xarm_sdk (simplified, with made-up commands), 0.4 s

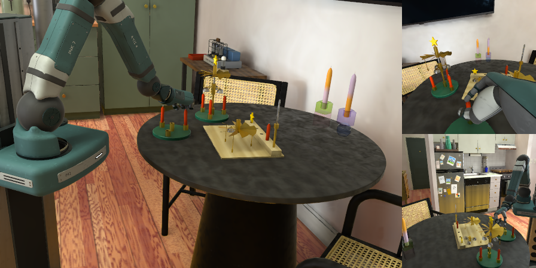R 220 540 852, -30 67 -68, 89 45 5, 8, tips 16 29 124, 17 61 124, 6 43 74. Base. Camera 781 -767 1296, -32 88 -36, 93 36 5
arm.set_servo_cartesian([219.7, 539.6, 851.8, 175.7, -46.9, 120.0])
arm.set_gripper_position(71)
arm.move_thumb(15.5, 29.1, 124.5)
arm.move_index(16.7, 60.8, 124.5)
arm.move_middle(5.9, 43.4, 74.0)
base.move(0.0, 0.0, 0.0)

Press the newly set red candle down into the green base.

arm.set_servo_cartesian([218.2, 538.8, 827.0, 177.8, -45.8, 118.4])
arm.set_gripper_position(115)
arm.move_thumb(15.8, 28.6, 124.6)
arm.move_index(11.5, 71.7, 126.2)
arm.move_middle(5.9, 43.7, 74.4)
base.move(0.3, 0.0, 0.0)
